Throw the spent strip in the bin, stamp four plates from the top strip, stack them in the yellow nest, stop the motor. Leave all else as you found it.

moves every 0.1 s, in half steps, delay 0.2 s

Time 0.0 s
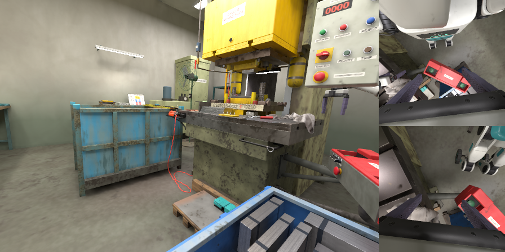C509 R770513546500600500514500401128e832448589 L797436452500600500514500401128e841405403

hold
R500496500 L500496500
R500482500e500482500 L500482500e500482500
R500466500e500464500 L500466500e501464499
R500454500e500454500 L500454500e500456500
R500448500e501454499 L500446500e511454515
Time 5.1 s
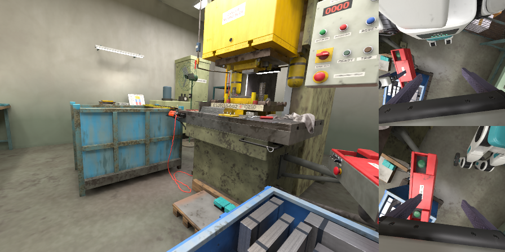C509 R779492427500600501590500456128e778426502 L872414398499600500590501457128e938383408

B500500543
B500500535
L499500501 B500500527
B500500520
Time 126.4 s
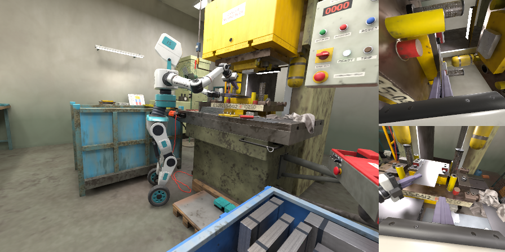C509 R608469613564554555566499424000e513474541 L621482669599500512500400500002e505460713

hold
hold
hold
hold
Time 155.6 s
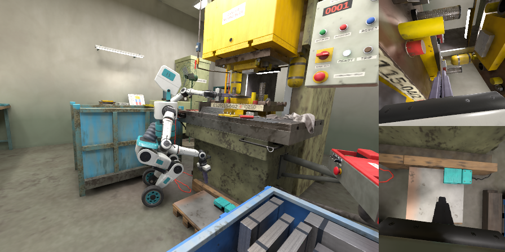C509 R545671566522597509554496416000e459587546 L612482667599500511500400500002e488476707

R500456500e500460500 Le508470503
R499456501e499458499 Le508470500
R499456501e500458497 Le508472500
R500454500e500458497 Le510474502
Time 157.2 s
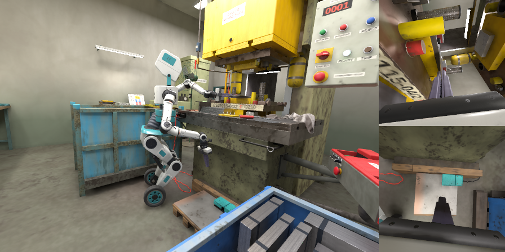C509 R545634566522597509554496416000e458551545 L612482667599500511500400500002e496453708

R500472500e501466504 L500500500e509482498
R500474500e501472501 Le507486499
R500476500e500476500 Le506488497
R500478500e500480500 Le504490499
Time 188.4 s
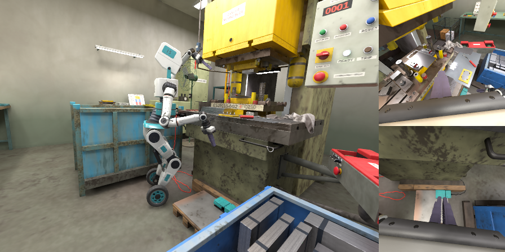C509 R554592562539590518550496414005e455545561 L552420659577561481476500403000e461408729

R472594511489496515500e505508517
R478574509492498512500
R484554506494498508500e504500499
R491528502
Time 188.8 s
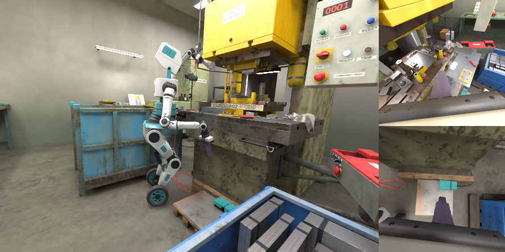C509 R548614565526596512554496416000e455547564 L552420659577561481476500403000e461408729

R494508500499500501500
hold
hold
hold
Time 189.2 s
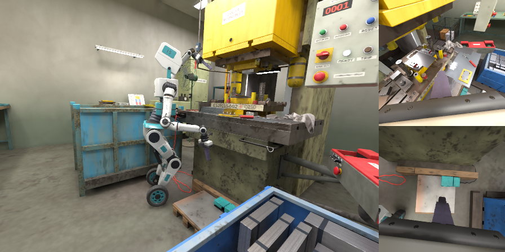C509 R546621565523597510554496416000e456547564 L552420659577561481476500403000e461408729

hold
hold
hold
hold
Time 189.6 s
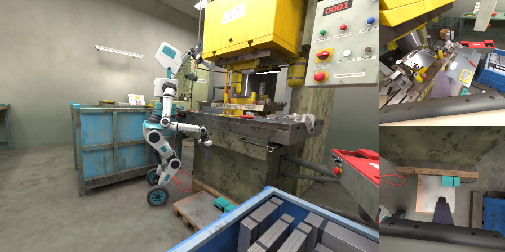C509 R545621565523597510554496416000e456547564 L552420659577561481476500403000e461408729

hold
hold
hold
hold
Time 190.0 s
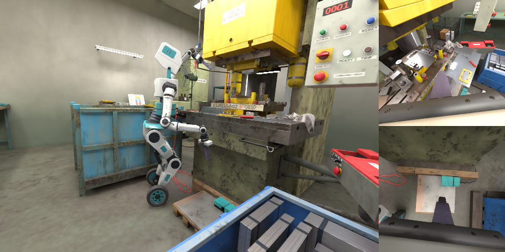C509 R545621565523597510554496416000e456547564 L552420659577561481476500403000e461408729

hold
hold
hold
hold
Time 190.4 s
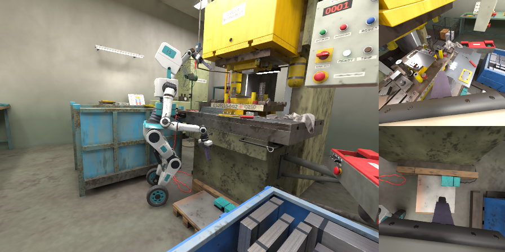C509 R545621565523597510554496416000e456547564 L552420659577561481476500403000e461408729

hold
R500502500
R500506500 L500506500
R500514500e501512499 L500514500e497510497
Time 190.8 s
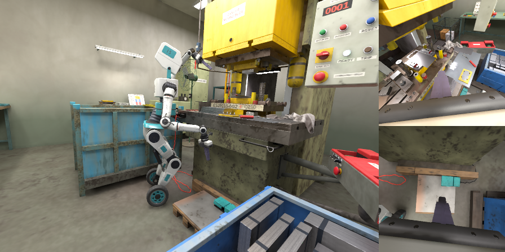C509 R545621565523597510554496416000e456547564 L552420659577561481476500403000e461408729

R500522500e501526499 L500524500e496522496
R500530500e500534497 L500532500e499534496
R500538500e501538499 L500538500e501540499
R500546500e501542501 L500546500e501542501
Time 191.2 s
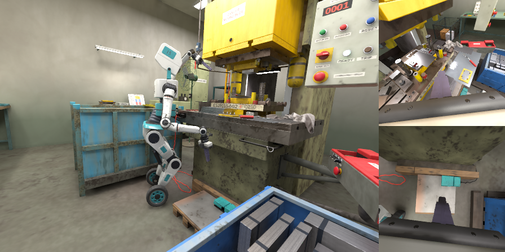C509 R546624566522597510554496416000e456549564 L552423659577561481476500403000e461410729

R500554500e503542503 L500554500e501542504
R500548500e501540501 L501548501e501542501
R500540500e500540500 L501540501e501540499
R501538499e500540500 L500538500e500540497
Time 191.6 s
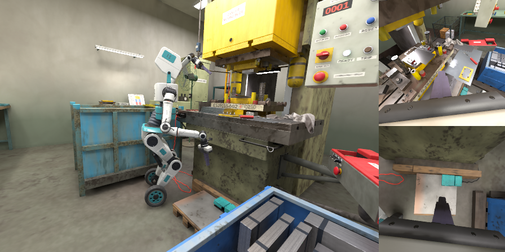C509 R545634565522597510554496416000e456558564 L552433659577561481476500403000e461419730

R500540500e500540500 L499542499e500540497
R500542500e500540500 L500542500e501540499
R500540500e500540500 L500540500e501540499
R500538500e500540500 L500538500e500540497
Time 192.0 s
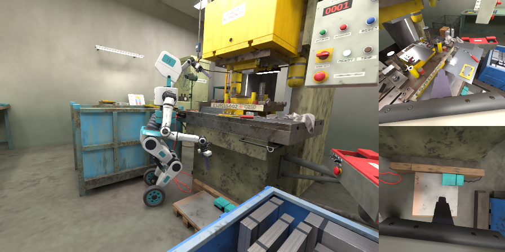C509 R546643565522597510554496416000e456567564 L552442659577561481476500403000e461428730

R500540500e500540500 L500540500e500540497
R500540500e500540500 L500540500e501540499
R500542500e500540500 L500542500e500540500
R500540500e500540500 L500540500e501540499
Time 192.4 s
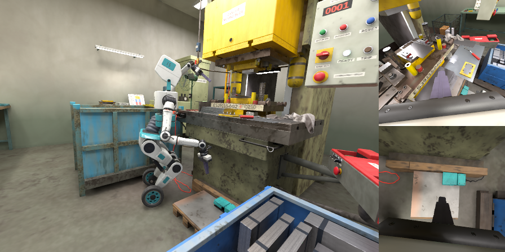C509 R546652565523597510554496416000e456576564 L552451659577561481476500403000e461437730

R500538500e500540500 L500538500e501540499
R500538500e500540500 L500540500e501540499
R500538500e500540500 L500540500e500540497
R500540500e500540500 L500540500e500540497
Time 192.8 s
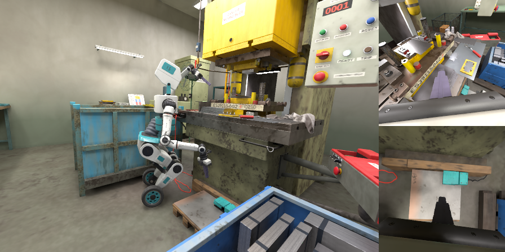C509 R546661565523597510554496416000e456585564 L552460659577561481476500403000e461446730

R500540500e500540500 L499538501e500540497
R500542500e500540500 L499542501e500542500
R500542500e500542500 L500542500e500542500
R500542500e500542500 L500542500e501542499
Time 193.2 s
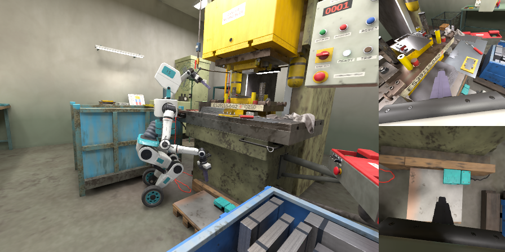C509 R546670565523597510554496416000e456594564 L552469659577561481476500403000e461454730

R500542500e500542500 L500540500e501542499
R500540500e500542500 L500540500e501542499
R500538500e500542500 L500540500e500542497
R500534500e499542499 L500536500e500540494
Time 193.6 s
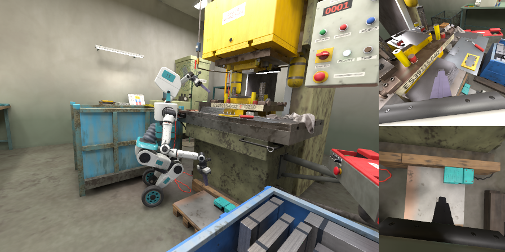C509 R546679565523597510554496416000e456603564 L552478659577561481476500403000e461464730

R500528500e499536499 L500526500e499534493
R500518500e499522499 L500516500e500522494
Re500508500 L500508500
hold
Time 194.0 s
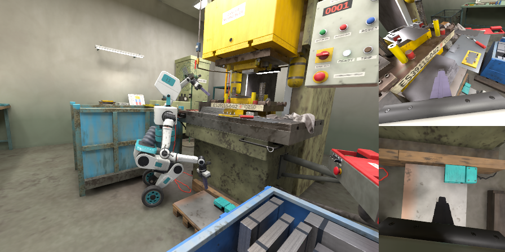C509 R546686566523597510554496416000e456612564 L552485659577561481476500403000e461472729

hold
R500502500
hold
hold
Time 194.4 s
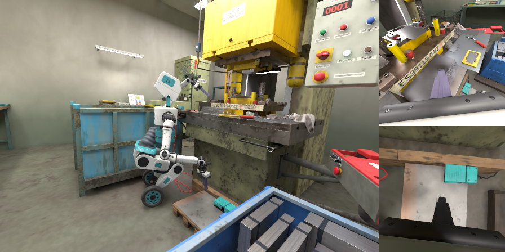C509 R546687565523597510554496416000e456613564 L552486659577561481476500403000e461473729

hold
hold
hold
hold
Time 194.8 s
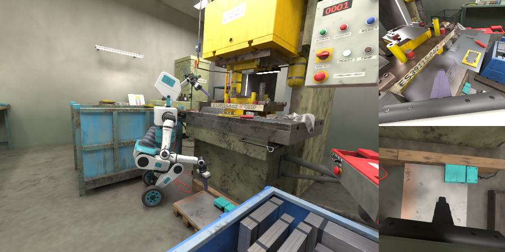C509 R546687566523597510554496416000e456613564 L552486659577561481476500403000e461473729

R519514507502502496500
R542526516503504495500
R561538526503508492500e544508517
R573544531505510488500e552504516
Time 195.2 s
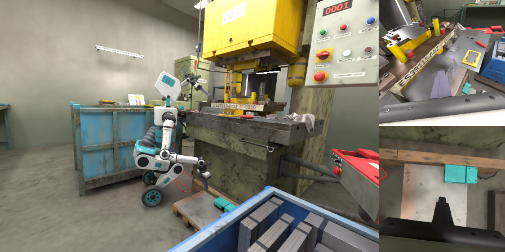C509 R547688566524597510554495416000e457613564 L552486659577561481476500403000e461473729

R579548531504510486500
R579548531504510486500
R569552529504508486500
R554556524503508489500
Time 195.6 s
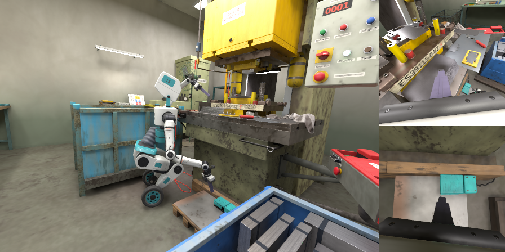C509 R562698572531594511548494412000e469614569 L552486659577561481476500403000e461473729

R532558514e550490514
R512556505
R502548496
R500538500
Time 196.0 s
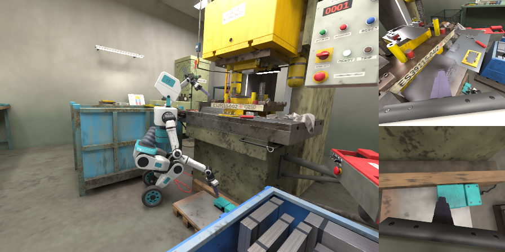C509 R574710578538592512543494410000e482613575 L552486659577561481476500403000e461474729

R500532500
R500530500
R499526499
hold
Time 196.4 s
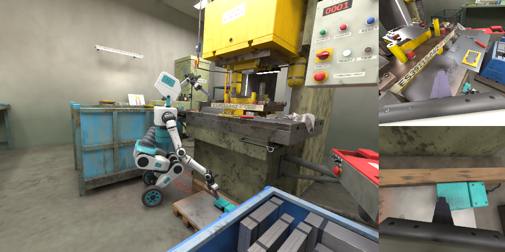C509 R574718577539591512543494410000e489611577 L552486659577561481476500403000e461473729

hold
hold
hold
R500506500
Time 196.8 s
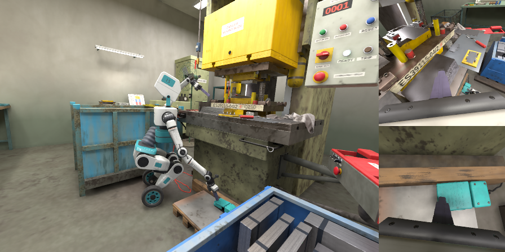C509 R574720577539592512543494410000e491610578 L552486659577561481476500403000e461474729

R500488500
R499466499
R490444495
R479428492499498501500e432512469
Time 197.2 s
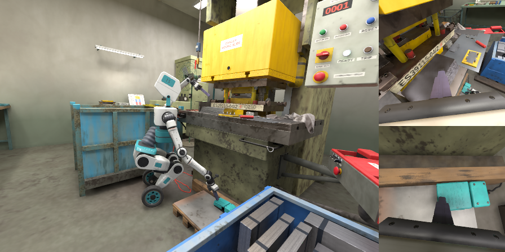C509 R574718577538592512543494410000e489611577 L552486659577561481476500403000e461474729

R458426484497494505500e430506464
R438438475495492510500e432498457
R425446470497490511500e436492453
R424448469498490513500e442488453
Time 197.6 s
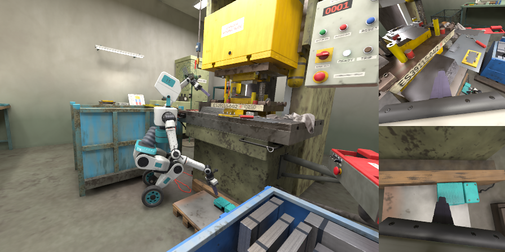C509 R569704575537592511544493411000e475613570 L552486659577561481476500403000e461474729

R425452470496492514500
R432456472495492512500
R447464477498492510500
R461476484498494507500
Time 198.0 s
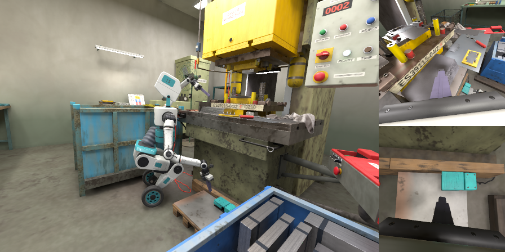C509 R554693569528596510551495414000e462611560 L552486659577561481476500403000e461474729

R479488492498498504500
hold
R499498499
hold
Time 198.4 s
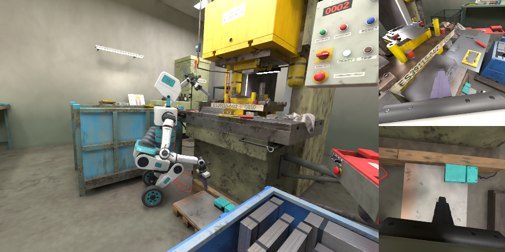C509 R545687566523597509554495416000e456608555 L552486659577561481476500403000e461474729

R500500500
hold
R500498500 L500498500
R500494500e500494503 L500492500e501492499
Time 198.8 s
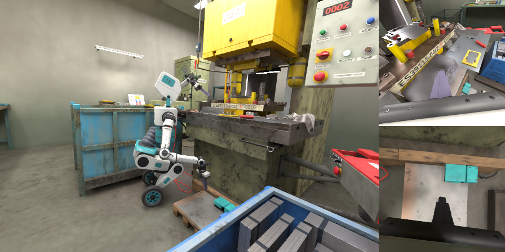C509 R545687565522597510554496416000e456608555 L552486659577561481476500403000e461473729

R500486500e501486504 L500486500e501484499
R500478500e500478503 L500478500e500476500
R500470500e500470500 L500472500e500470500
R500464500e500464500 L500464500e500462500
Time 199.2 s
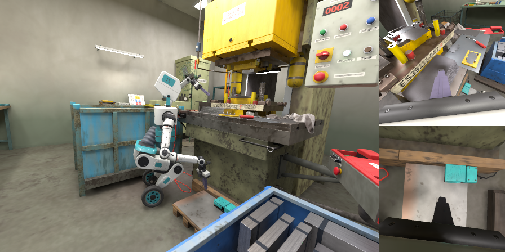C509 R545685565522597510554496416000e456607555 L552484659577561481476500403000e461472729

R500458500e500460500 L500458500e501460499
R500452500e499458499 L500452500e502458496
R500450500e499456496 L500450500e502458493
R500456500e500458497 L500454500e500458497
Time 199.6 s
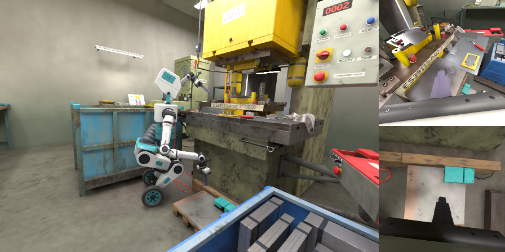C509 R545677565522597510554496416000e456599555 L552477659577561481476500403000e461464729

R500460500e501460501 L500460500e500460500
R500462500e501460501 L500462500e500460500
R500460500e500460500 L500460500e500460500
R500460500e500460500 L500458500e501460499
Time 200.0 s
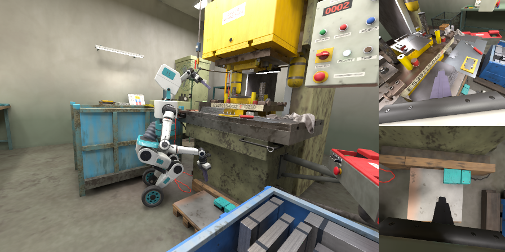C509 R545667566522597510554496416000e456590555 L552467659577561481476500403000e461455728

R500460500e500460500 L500460500e500460500
R500460500e500460500 L500460500e500460500
R500460500e500460500 L499462501e500460500
R500462500e500460500 L500462500e500460500
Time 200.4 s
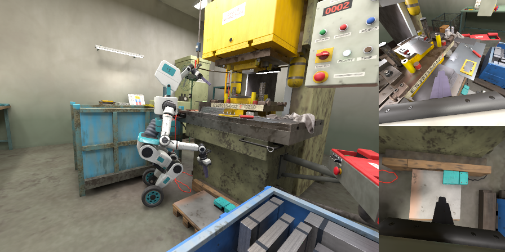C509 R545658565522597509554496416000e456581555 L552458659577561481476500403000e461447728

R500462500e501460501 L501462501e500460500
R500458500e500460500 L500458500e501460499
R500458500e500460500 L500458500e501460499
R500460500e500460500 L500462500e501460499
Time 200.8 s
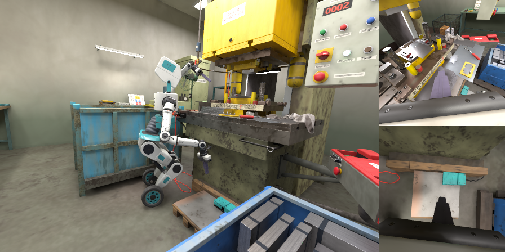C509 R545650566522597509554496416000e456573555 L552449659577561481476500403000e461438728

R500464500e501460501 L500462500e500460500
R500462500e501460501 L500462500e500460500
R500458500e500458500 L500458500e501460499
R500458500e500458500 L500460500e500458500
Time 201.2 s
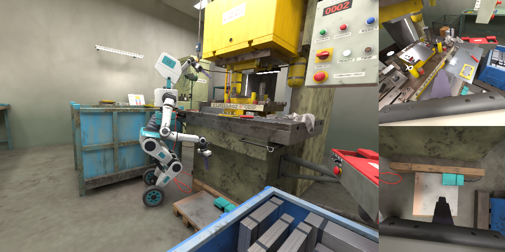C509 R545641565522597509554496416000e456564555 L552440659577561481476500403000e461429728

R500458500e500458500 L500458500e499458499
R500462500e500460500 L500460500e500460500
R500460500e501460499 L500460500e501460499
R500462500e500460500 L500462500e500460500
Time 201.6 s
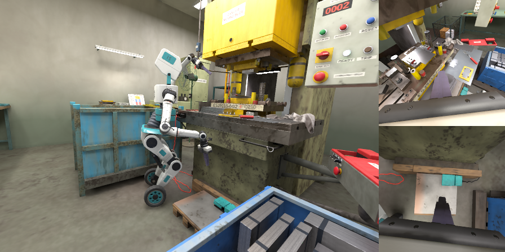C509 R545632566522597510554496416000e456555555 L552431659577561481476500403000e461420728

R500460500e501460501 L500460500e500460500
R500460500e501460501 L500460500e500460500
R500458500e500460500 L500458500e501460499
R500462500e500460500 L500462500e500460500
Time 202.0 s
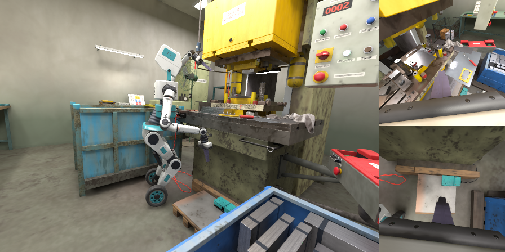C509 R545623566522597510554496416000e456546555 L552422659577561481476500403000e461411728

R500462500e500460500 L500462500e500460500
R500460500e501460499 L500460500e500460500
R500458500e500460500 L500460500e500460500
R500462500e501460501 L500460500e500460500
